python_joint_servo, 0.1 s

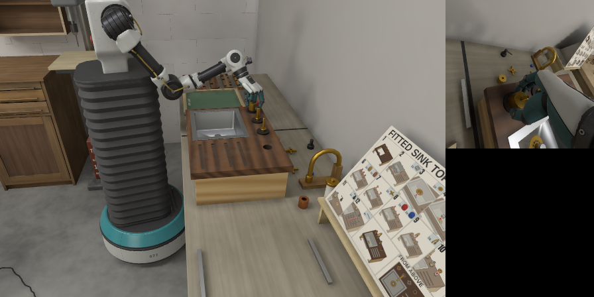R joints 29 -1 84 -29 -90 48, 546 -307 182, -1 1 -100, 59 -81 -1, 37, tips 14 21 125, 24 73 125, 6 73 125, -10 41 60, -22 40 54. Torso joints 445. Base. Camera 4 -1527 786, 26 80 -54, 95 -31 1
arm.servo_j([0.499, -0.012, 1.474, -0.514, -1.568, 0.834])
arm.gripper.move(0.037)
arm.move_thumb(0.014, 0.021, 0.125)
arm.move_index(0.024, 0.073, 0.125)
arm.move_middle(0.006, 0.073, 0.125)
arm.move_ring(-0.010, 0.041, 0.060)
arm.move_little(-0.022, 0.040, 0.054)
torso.move(0.445)
base.move(0.000, 0.000, 0.000)

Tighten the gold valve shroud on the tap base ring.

arm.servo_j([0.424, 0.096, 1.635, -0.171, -1.479, 0.411])
arm.move_thumb(0.015, 0.021, 0.125)
arm.move_middle(0.007, 0.073, 0.125)
arm.move_ring(-0.010, 0.041, 0.064)
arm.move_little(-0.021, 0.039, 0.057)
